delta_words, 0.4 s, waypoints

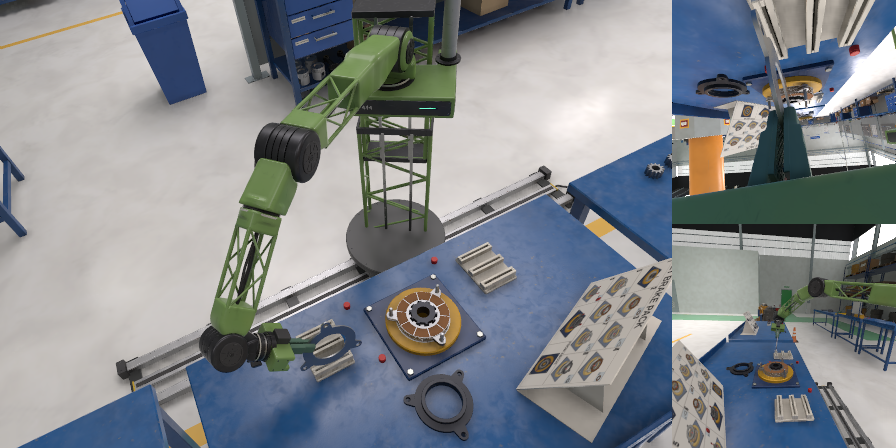R -166 1069 565, 75 60 28, -42 9 90, 4. Base. Camera 1212, -8 74 67, 99 10 0

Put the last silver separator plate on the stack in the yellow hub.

R right 65 up 57 away 50 tipnear 25 cw 13 tipleft 2 close 4 B500500500
